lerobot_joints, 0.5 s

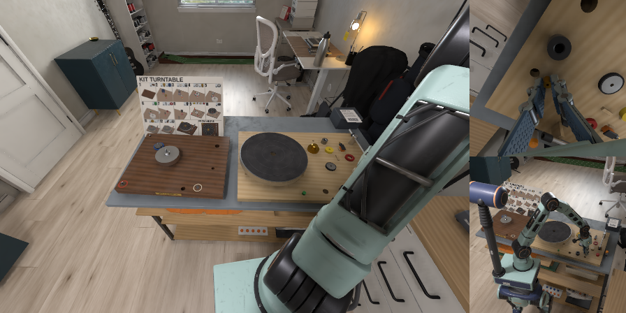R joints 51 29 -5 112 8 29 -15, 320 -408 50, 11 -13 -99, 73 68 0, 13. Torso joints 355. Base. Camera -2 124 640, 66 -9 -74, -14 -99 0
{"j1.pos": 51.0, "j2.pos": 29.5, "j3.pos": -5.3, "j4.pos": 111.7, "j5.pos": 7.8, "j6.pos": 29.4, "j7.pos": -14.8, "grip.pos": 9, "t1.pos": 355.2, "forward.pos": 0.0, "left.pos": 0.0, "turn_left.pos": 0.0}

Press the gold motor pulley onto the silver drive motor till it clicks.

{"j1.pos": 49.0, "j2.pos": 21.7, "j3.pos": -6.9, "j4.pos": 109.4, "j5.pos": 6.0, "j6.pos": 39.3, "j7.pos": -12.9, "grip.pos": 5, "t1.pos": 355.2, "forward.pos": 0.0, "left.pos": 0.0, "turn_left.pos": 0.0}
